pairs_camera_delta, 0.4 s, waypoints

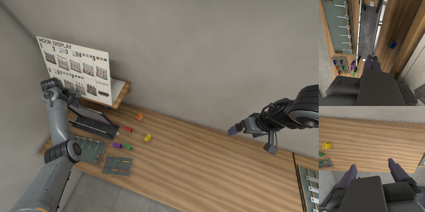R 363 119 526, 0 47 88, 100 6 -3, 94. L -536 -4 789, 0 47 88, 31 -84 45, 6. Head 4 62. Camera 1005, 0 -47 -88

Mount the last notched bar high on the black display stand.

R: position x=+0 y=+0 z=+0 rotation rx=+0.0 ry=+0.0 rz=+0.1 | L: position x=+0 y=+3 z=+9 rotation rx=+0.4 ry=-0.3 rz=+0.1 grip=-6
